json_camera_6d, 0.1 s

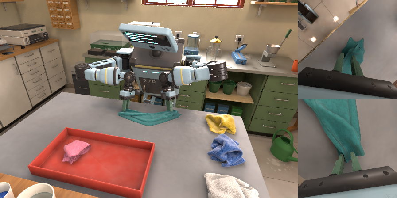R -152 63 1184, -17 96 23, -45 14 -88, 22. L 136 66 1184, 13 97 21, 40 14 -91, 22. Base. Camera 1476, 2 -86 -50
{"right": {"position": [-0.152, 0.063, 1.184], "rotation": [0.879, 0.250, -0.407, -0.448, 0.136, -0.884], "gripper": 0.022}, "left": {"position": [0.136, 0.066, 1.184], "rotation": [0.906, -0.203, 0.372, 0.402, 0.137, -0.905], "gripper": 0.022}, "base": [0.000, 0.000, 0.000]}

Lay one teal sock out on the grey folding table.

{"right": {"position": [-0.148, 0.054, 1.183], "rotation": [0.874, 0.249, -0.416, -0.459, 0.144, -0.877], "gripper": 0.031}, "left": {"position": [0.136, 0.059, 1.182], "rotation": [0.910, -0.197, 0.366, 0.397, 0.150, -0.905], "gripper": 0.030}, "base": [0.000, 0.000, 0.000]}
